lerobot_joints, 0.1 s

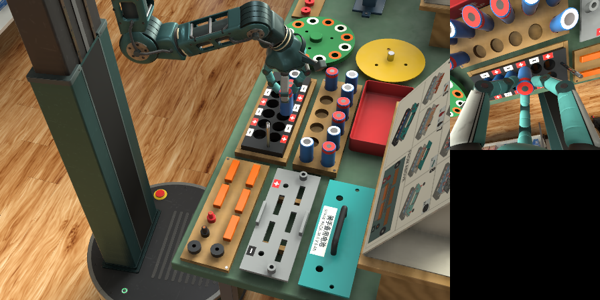R joints -4 -6 117 21 -76 149, 390 58 124, 0 0 -100, -81 -59 0, 26, tips 0 -21 152, 18 11 152, -19 11 152. Torso joints 803. Base. Camera 563 -1014 1114, -21 64 -74, 97 22 -8
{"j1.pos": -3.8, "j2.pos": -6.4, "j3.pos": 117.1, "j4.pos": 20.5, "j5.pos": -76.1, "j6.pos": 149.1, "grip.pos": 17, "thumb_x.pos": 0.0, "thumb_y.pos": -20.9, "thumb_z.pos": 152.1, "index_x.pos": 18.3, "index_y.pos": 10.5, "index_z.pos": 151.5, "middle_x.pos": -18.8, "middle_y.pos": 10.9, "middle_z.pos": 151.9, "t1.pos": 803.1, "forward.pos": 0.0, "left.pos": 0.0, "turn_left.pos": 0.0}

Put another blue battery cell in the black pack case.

{"j1.pos": -6.5, "j2.pos": -8.5, "j3.pos": 116.5, "j4.pos": 17.7, "j5.pos": -71.9, "j6.pos": 153.0, "grip.pos": 7, "thumb_x.pos": 0.0, "thumb_y.pos": -4.8, "thumb_z.pos": 144.5, "index_x.pos": -0.8, "index_y.pos": 0.1, "index_z.pos": 141.1, "middle_x.pos": 0.5, "middle_y.pos": -0.8, "middle_z.pos": 141.4, "t1.pos": 803.2, "forward.pos": 0.0, "left.pos": 0.0, "turn_left.pos": 0.0}
